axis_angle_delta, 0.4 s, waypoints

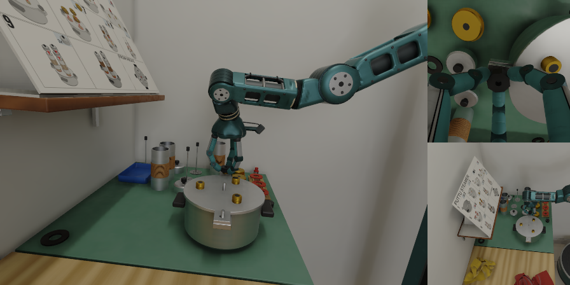R 605 -50 126, 0 0 -100, 40 92 -1, 26, tips 0 -22 152, 19 11 152, -18 10 152. Base. Camera 632 569 341, 2 -97 -22, -100 -4 7

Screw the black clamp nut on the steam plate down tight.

position: 0.0 0.1 0.1; rotation: 0.00 0.00 1.00 12.1; gripper: 3.2; thumb: 0.0 -0.3 0.0; index: 0.3 0.2 0.0; middle: -0.3 0.2 0.0
base: 0.0 0.0 0.0
